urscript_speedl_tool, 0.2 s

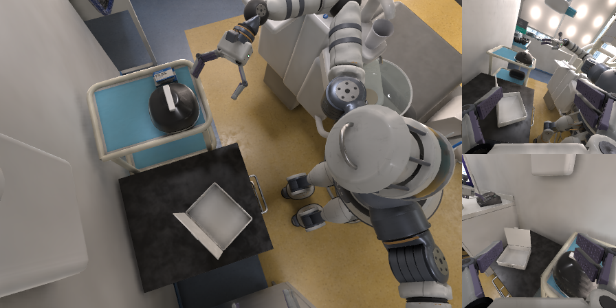R -50 725 378, -51 29 -81, -84 2 54, 120. L 68 722 -149, -23 24 94, 87 -38 31, 120. Camera 1735, 0 97 25, 100 0 0

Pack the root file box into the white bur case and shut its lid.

speedl(in_tool([-0.019, 0.085, 0.073, -0.43, 0.34, 0.05]), a=5) # right
rq_move(26) # right
speedl(in_tool([0.000, 0.000, 0.000, 0.00, 0.00, 0.00]), a=5) # left
rq_move(0) # left
